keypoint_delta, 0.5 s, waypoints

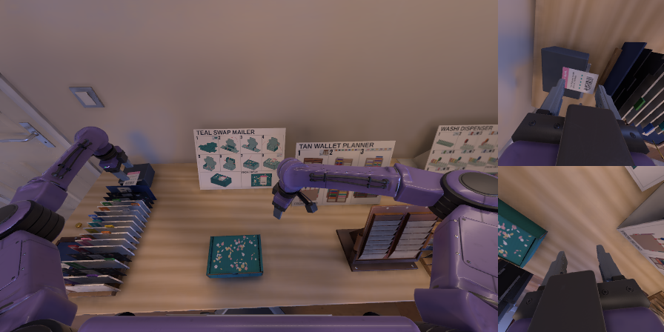R 124 568 299, 0 100 1, 62 -1 79, 58. L -550 572 482, -2 99 12, 17 13 -98, 60. Base. Head 0 48. Camera 711, 0 74 67, 100 0 0

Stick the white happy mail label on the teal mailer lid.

R500500500 L499519500499500501499498501 B500500500 E500500
